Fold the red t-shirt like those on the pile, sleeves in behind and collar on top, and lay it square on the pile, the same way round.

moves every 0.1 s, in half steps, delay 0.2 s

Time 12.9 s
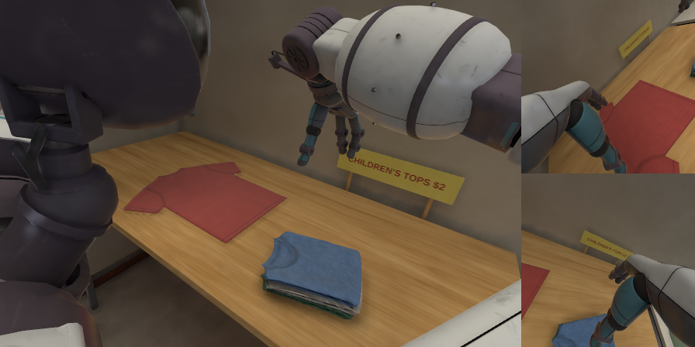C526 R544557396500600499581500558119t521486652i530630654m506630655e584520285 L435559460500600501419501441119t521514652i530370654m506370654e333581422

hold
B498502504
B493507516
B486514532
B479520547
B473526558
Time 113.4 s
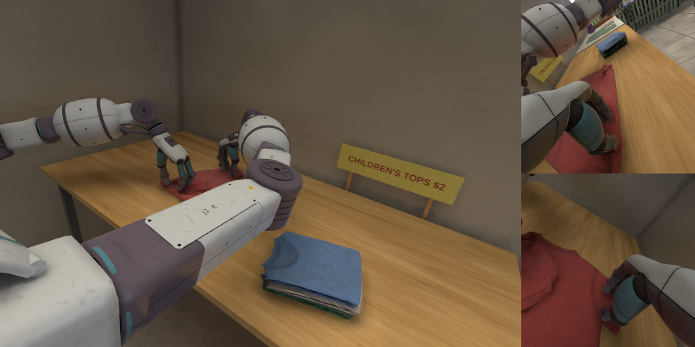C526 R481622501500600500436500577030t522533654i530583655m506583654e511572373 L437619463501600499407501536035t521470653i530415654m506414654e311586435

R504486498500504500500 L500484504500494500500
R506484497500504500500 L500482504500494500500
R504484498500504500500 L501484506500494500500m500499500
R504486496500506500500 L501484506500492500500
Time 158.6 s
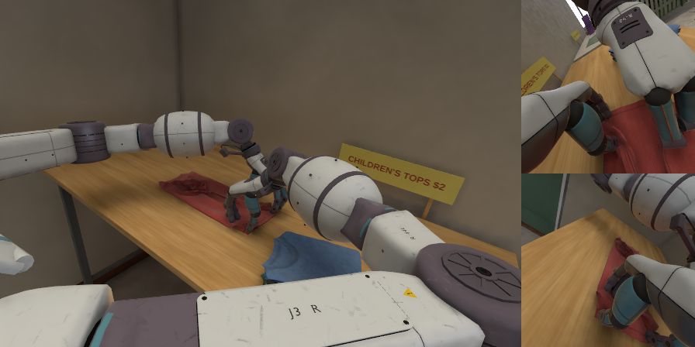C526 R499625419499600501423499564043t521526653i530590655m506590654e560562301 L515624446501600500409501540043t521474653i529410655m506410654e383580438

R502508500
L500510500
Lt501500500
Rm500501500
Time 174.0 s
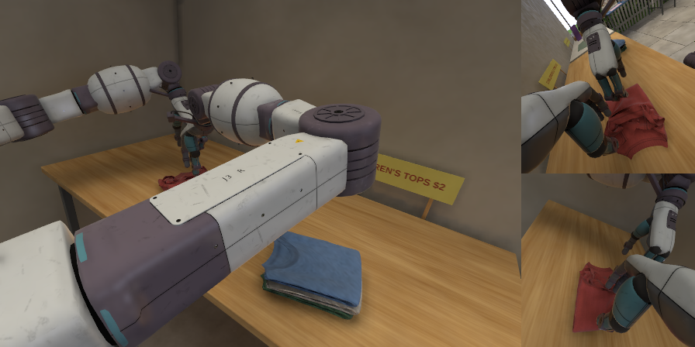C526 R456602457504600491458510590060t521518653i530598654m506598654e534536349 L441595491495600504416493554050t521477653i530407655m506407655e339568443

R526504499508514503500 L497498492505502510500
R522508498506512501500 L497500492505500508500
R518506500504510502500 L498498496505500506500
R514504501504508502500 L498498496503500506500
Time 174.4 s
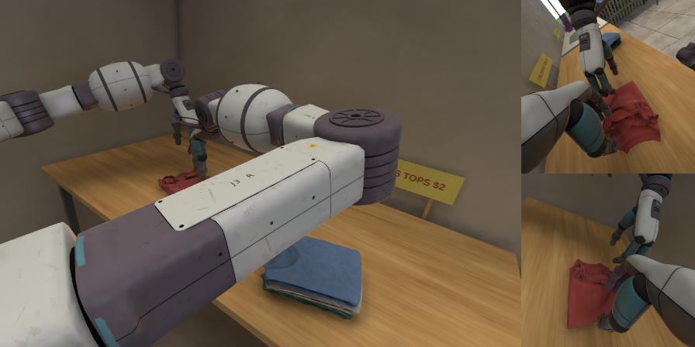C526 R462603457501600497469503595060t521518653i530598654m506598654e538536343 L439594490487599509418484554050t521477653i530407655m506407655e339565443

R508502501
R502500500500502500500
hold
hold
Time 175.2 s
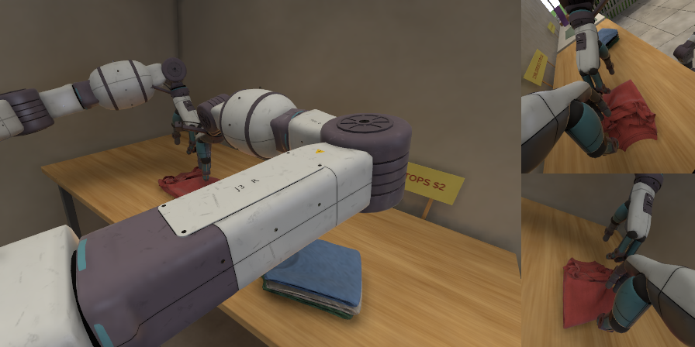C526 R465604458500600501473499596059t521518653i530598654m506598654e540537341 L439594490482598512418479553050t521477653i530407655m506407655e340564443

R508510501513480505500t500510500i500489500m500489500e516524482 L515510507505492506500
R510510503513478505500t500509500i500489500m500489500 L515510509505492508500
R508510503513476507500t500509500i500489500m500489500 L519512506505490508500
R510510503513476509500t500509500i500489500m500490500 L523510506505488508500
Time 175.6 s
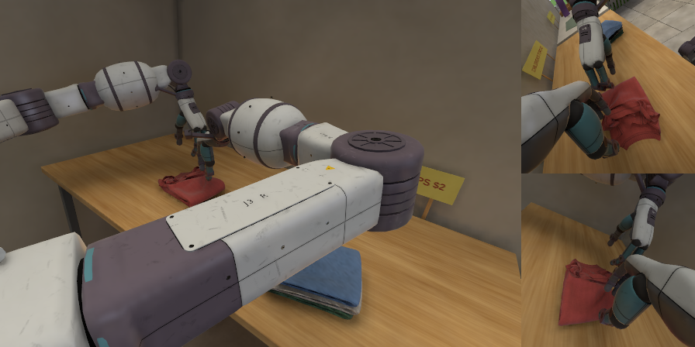C526 R467605458497600509461491592036t521530653i530586654m506586655e544542337 L442596491478597513416474548059t521482653i530402655m506402655e343563444

R513512505513476511500t500509500i500495500m500495500 L523514506505488508500
R513514505513476511500t500503500i500496500m500496500 L523514506505490508500
R513516505513476509500t500503500 L522518504503490508500e524492500
R511516507513478509500t500503499i500496499m500497499 L522518502503488508500
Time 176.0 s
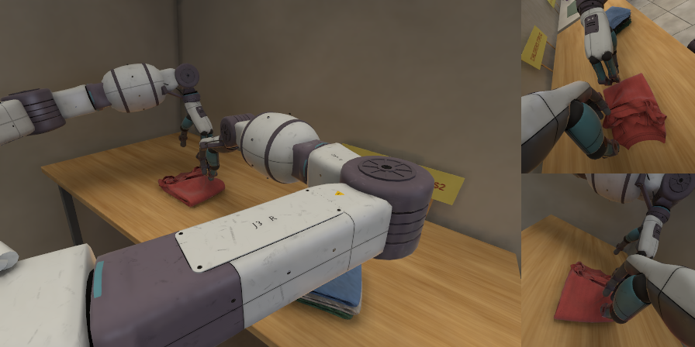C526 R468607459489598517446480582013t521540653i530574655m506574655e548551333 L446598493471595514414468540059t521482653i530402655m506402655e349563444

R509518507511480511500t500501500i500499500m500499500 L524516500505488506500
R509520505509482511500t500501500i500501500 L528516495503488506500
R509522505509482509500m500501500e496558498 L527516493503488506500
R509520507509482509500i500501500e492554503 L529516491502488504500
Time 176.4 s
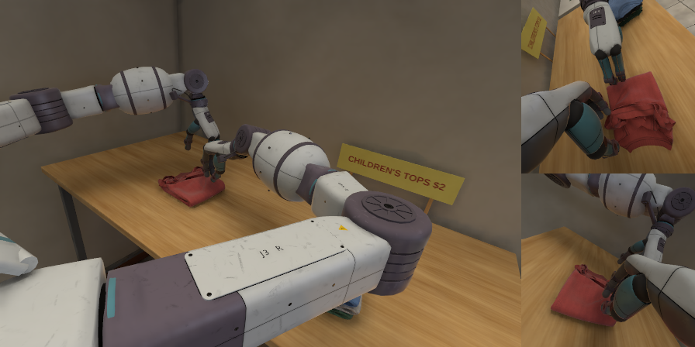C526 R470610461479595523435469569007t522544653i530571654m506572654e549565331 L451602493465593513413462532059t521482653i530402655m506402655e354562444

R505520506507484509500 L527518489502490504500
R504522504505488508500 L523518492500492504500
R502520504502494504500 L518518494
R500518502500496502500 L510518495500498500500
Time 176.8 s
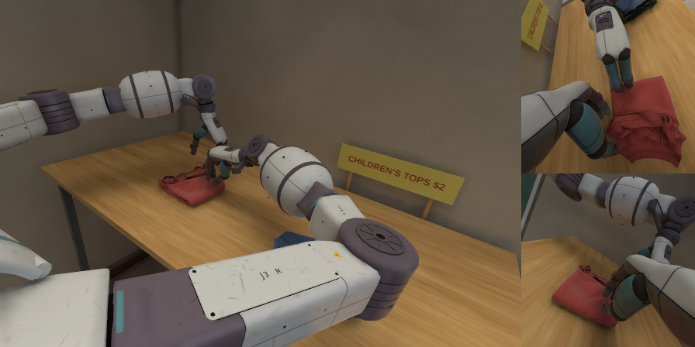C526 R471614462470592526429460558008t522544653i530572655m506572654e548577331 L456605491460591511412458524059t521482653i530402655m506402655e360562443

R498516500 L502520498
R500516500500500500500 L500518498
R500514500 L500520498
R500512500 L500518500
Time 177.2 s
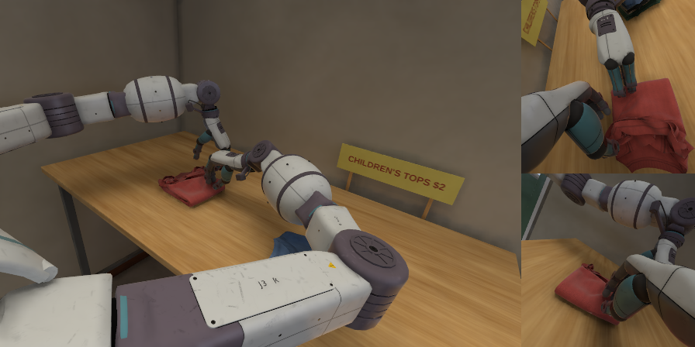C526 R471618462467591526428458555008t522544653i530572655m506572654e547583331 L459609490459591510412458522059t521482653i530402655m506402655e362564443

R500510500 L500518500
R500508502 L500516500
R500508500 L500516500
R500508500 L500512500
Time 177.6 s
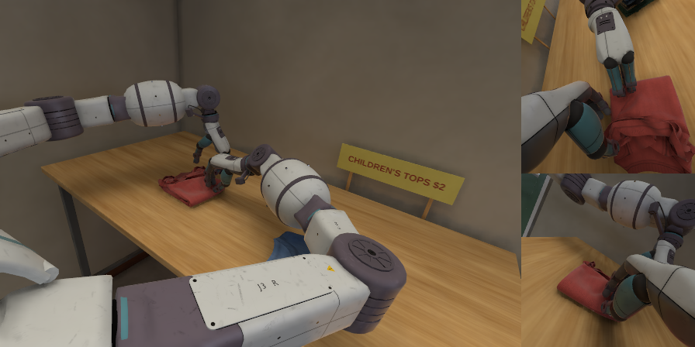C526 R471621462467591526428458555008t522544653i530572655m506572654e546584331 L459613490459591510412458522059t521482653i530402655m506402655e361566443

R500504500
hold
hold
L500500500
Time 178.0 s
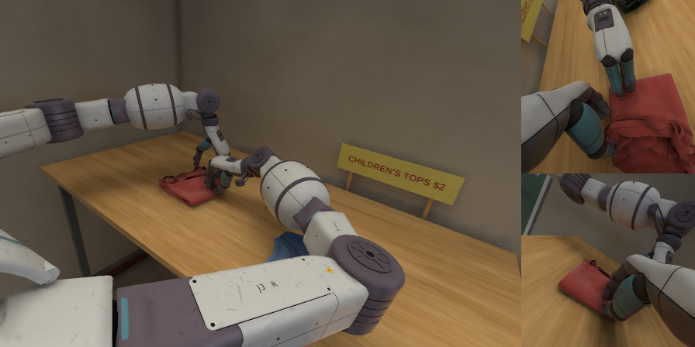C526 R471622463467591526428458555008t522544653i530572655m506572654e546585331 L459616490459591510412458522059t521482653i530402655m506402655e361568443

R500502500
R500506500
R500508500
R500508500
R500508500
R500508500
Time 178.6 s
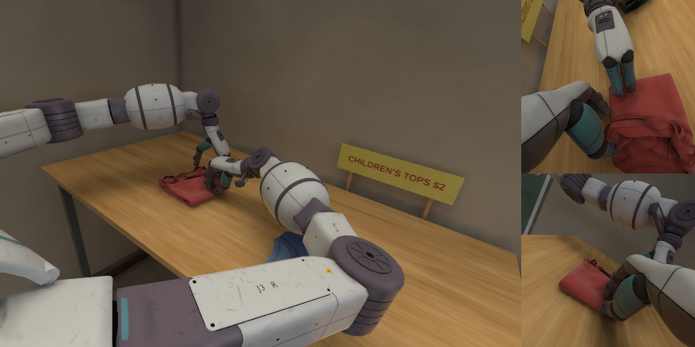C526 R471623462467591526428458555008t522544653i530572655m506572654e546586331 L459616490459591510412458522059t521482653i530402655m506402655e361568443

R500506500
R500506500
R500506502t500498501
R500508502
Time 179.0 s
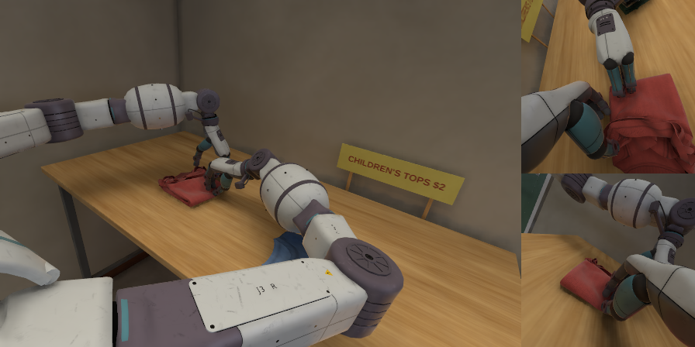C526 R471624462467591526428458555007t521545653i530572655m506572654e546586331 L459616490459591510412458522059t521482653i530402655m506402655e361568443

hold
Rt499496501
hold
Rt499495501
Rt499494501
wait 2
Rt499494502 L496502500
R500508500t499493502 L492502499500502500500
L488500497
L486500497500504500500e480496500
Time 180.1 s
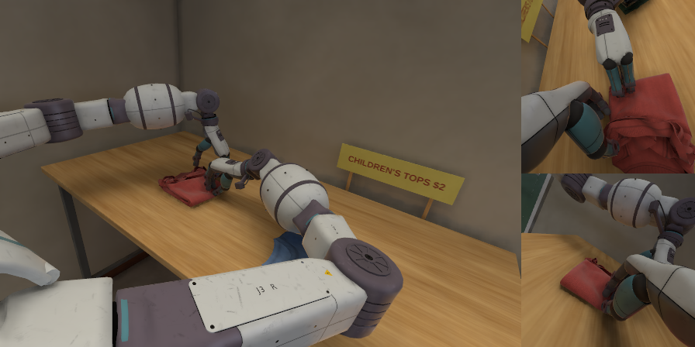C526 R471624462467591526428458555007t521545653i530572655m506573654e546587331 L458616490459591510412458522059t521482653i530402655m506402655e361568443

L482502498500504500500e480496502
Rt500492502 L480502498500504500500e478498502
L478502500500504500500
L478500500500506500500
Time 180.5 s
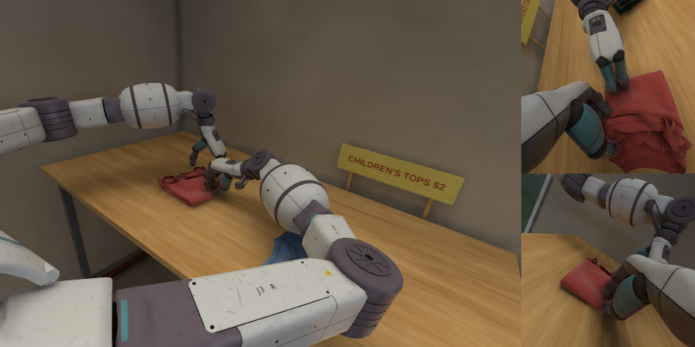C526 R471624462467591526428458555007t521545653i530572655m506573654e546587331 L455616489459591512413458524059t521482653i530402655m506402655e357567443

L474500503500506500500
Rt500492501 L472502505500508500500
L473502507498508500500
L471502511498508500500
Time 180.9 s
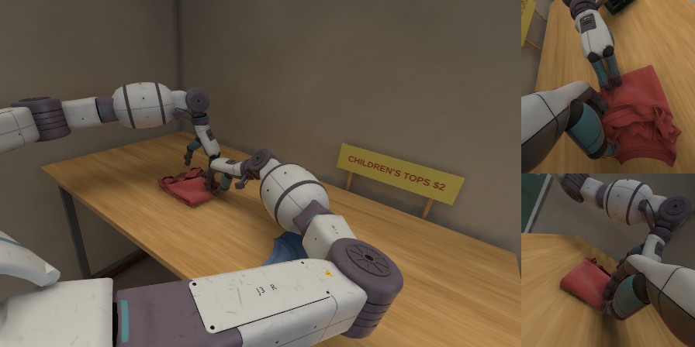C526 R471624462467591526428458555008t521545653i530572655m506573654e546587331 L450616489460591514414458528060t521482653i530402655m506402655e352568444

Rt500492502 L469502511500508500500
Rt500497501i500499500 L469502511500508500500
Rt500503499i500497499m500499499 L469502515500508502500
Rt501506498i500495498m500498499 L470502517500506502500e484492500
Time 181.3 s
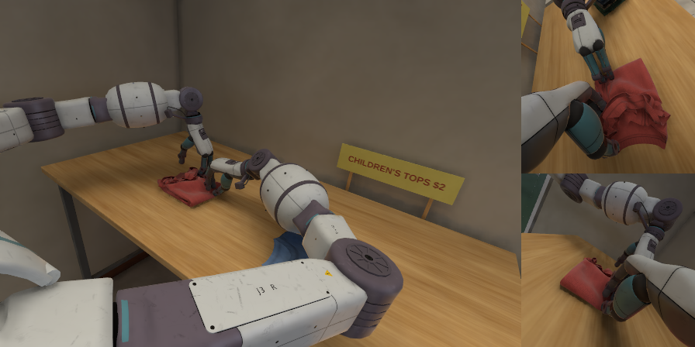C526 R471624462467591526428458555008t521544653i530572654m506573654e546587331 L443616491461591516416458533060t521482653i530402655m506402655e347568444

Ri500496499 L470502517500506500500i501500500
R498506500m500498500 L468500519500506500500
R498506500t500502500i500498500 L466500521500506500500
Ri500499499 L470500521500504500500
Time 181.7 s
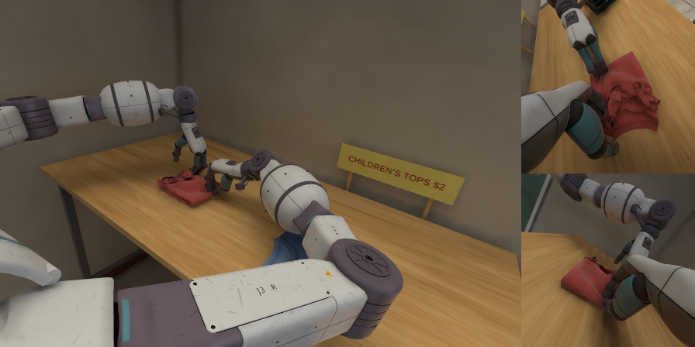C526 R471625462467591526428458555000t522550651i530568653m506571653e546587331 L437616495462591518417458538060t521482653i530402655m506402655e343568444

R500506502t500500501i500499500 L474502517500504500500i499500500
Rt500498501i500501500 L477502514500504502500
R500508500t500496501 L479498512500504500500
Ri500501500 L481494510498506500500
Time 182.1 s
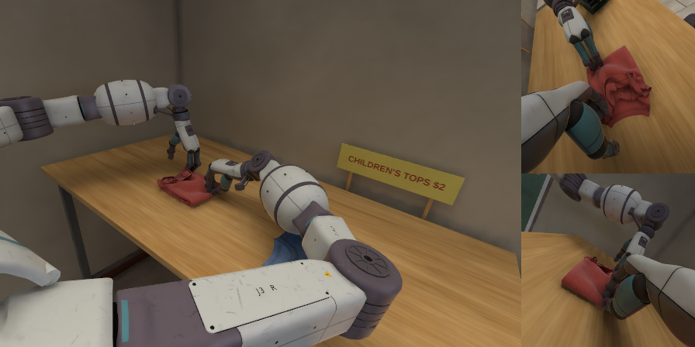C526 R471626463467591526428458555000t522551651i530568653m506570654e546587331 L430616499463591520419458541060t521482653i530402655m506402655e339568443

Rt500495502i500501501 L483488508498506498500
Rm500500501 L487484507498504498500
Rt500494502 L488480505498504498500
L490478505500504498500e494486501
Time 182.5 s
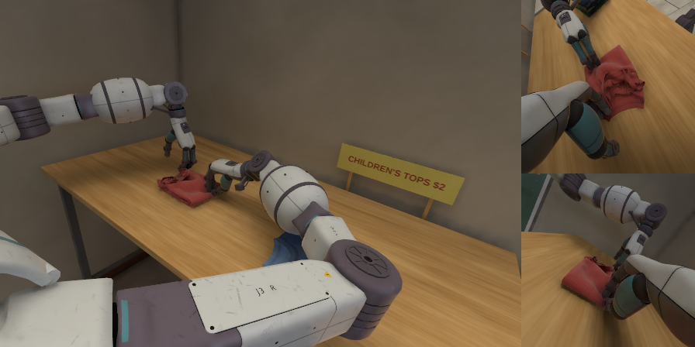C526 R471626462467591526428458555000t522551651i530570654m506570654e546587331 L426614501464591520420459544060t521482653i530401655m506402655e337568443

Rt500495502 L490478505500504496500e492486501
L492480503498504496500e494488501
L494484503
Rm500499500 L496486502498502498500
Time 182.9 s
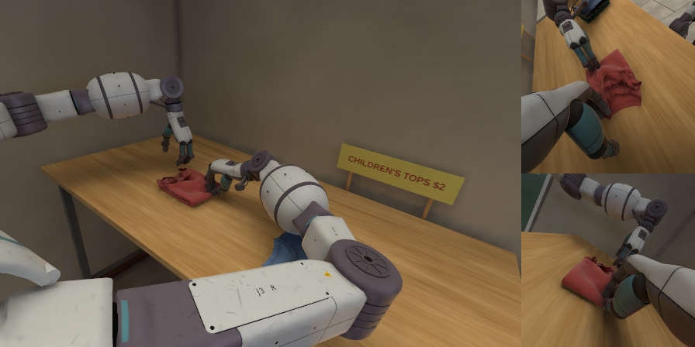C526 R471625462467591526428458555000t522551651i530570654m506571655e546587331 L424609501467592520421461547060t521482653i530401655m506402655e335566443

L498492502
L498498502
hold
Ri500499500
